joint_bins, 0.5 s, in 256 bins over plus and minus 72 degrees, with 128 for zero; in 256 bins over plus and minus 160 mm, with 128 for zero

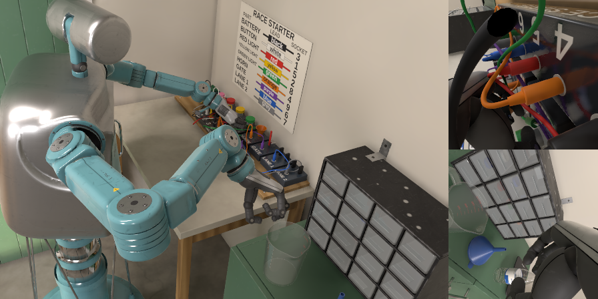R joints 126 68 -111 126 56 -85 43, 477 -370 296, 4 -50 -87, 100 9 0, 12, tips 17 28 107, 17 66 108, 7 43 74. L joints 44 53 -48 64 122 -23 -133, 643 427 60, 79 25 -56, -30 95 1, 9, tips 17 -30 106, 18 -64 107, 7 -44 73. Torso joints 314. Base. Camera 174 -1029 994, 22 79 -58, 98 -20 9

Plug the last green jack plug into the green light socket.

128 128 128 128 128 128 128 32 128 128 128 128 128 128 128 128 128 129 130 127 130 127 128 131 28 128 127 128 128 129 128 128 128 128 128 128 128 128
